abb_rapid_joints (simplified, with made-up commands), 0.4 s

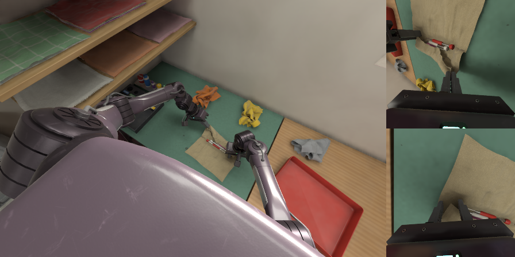R joints 22 -7 -35 53 -23 -73 35, 469 29 21, 0 0 -100, -37 93 0, 36. L joints 31 39 -44 56 -57 2 82, 530 239 66, 20 -56 -80, 0 82 -57, 2. Torso joints 915. Base. Head 35 59. Camera 112 41 809, 41 29 -86, 57 -82 0
T_ROB_R: MoveAbsJ [22.1,-7.2,-34.6,52.6,-23.1,-73.2,34.9], v10, fine, tool0;
T_ROB_R: g_MoveTo 35.7;
T_ROB_L: MoveAbsJ [31.0,39.0,-43.6,56.1,-57.2,2.2,82.1], v10, fine, tool0;
T_ROB_L: g_MoveTo 1.7;
Set_torso [914.6];
Set_base [0.0,0.0,0.0];
Set_head [34.8,59.4];

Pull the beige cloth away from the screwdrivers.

T_ROB_R: MoveAbsJ [23.0,-7.7,-35.3,49.9,-22.2,-71.5,34.5], v30, fine, tool0;
T_ROB_L: g_MoveTo 3.8;
Set_base [0.0,0.3,0.0];
